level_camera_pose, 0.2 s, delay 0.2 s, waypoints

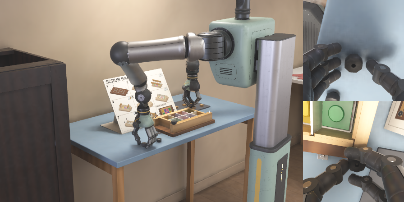R 227 718 2362, 1 100 2, -84 0 54, 21, tips 0 -15 145, 23 -3 140, 0 24 147, -23 -2 140. L -40 778 1928, 1 100 -1, -86 1 51, 36, tips 0 28 145, 23 -26 147, 0 -26 147, -23 -26 146. Base. Camera 1638, 0 28 96, 100 1 0
R557679841501600502416500554021t500500500i500500500m500500500r500500500 L490695732501600499414501551036t500500500i500500500m500500500r500500500 B500500500

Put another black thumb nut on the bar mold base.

R556679841500600502416499555005t500520491i500501501m500471487 L490695733501600500414501551033t500498500i500502500m500502500r500501500
